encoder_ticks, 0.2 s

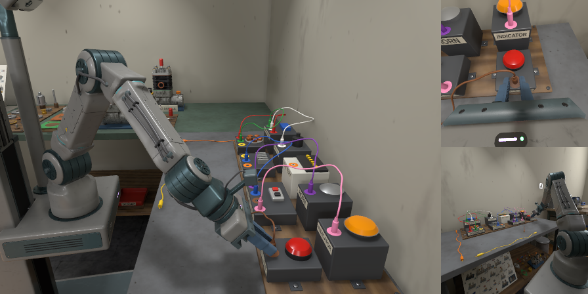R joints 43 33 -12 92 68 38 -93, 560 -452 69, 71 -11 -70, -15 -99 1, 20. Torso joints 345. Camera 366 -942 495, 17 91 -37, 98 -19 0
2536,2428,1912,3092,2821,2484,994,20,345

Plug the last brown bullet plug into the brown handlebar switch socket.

2529,2419,1896,3100,2825,2494,990,20,345
